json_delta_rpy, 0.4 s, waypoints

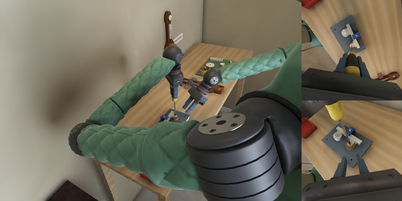R 637 -136 72, 19 64 -74, 96 -28 0, 30. L 656 -73 192, 0 1 -100, 96 -28 0, 29. Camera -56 457 848, 69 -38 -61, -55 -83 -10

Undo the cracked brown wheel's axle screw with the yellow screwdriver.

{"right": {"position": {"x": -0.8, "y": 0.3, "z": -0.4}, "rotation": {"roll": 0.5, "pitch": 0.0, "yaw": 0.6}}, "left": {"position": {"x": 0.0, "y": -0.1, "z": 4.0}, "rotation": {"roll": -0.1, "pitch": 0.2, "yaw": -9.6}, "grip": 0.00}}
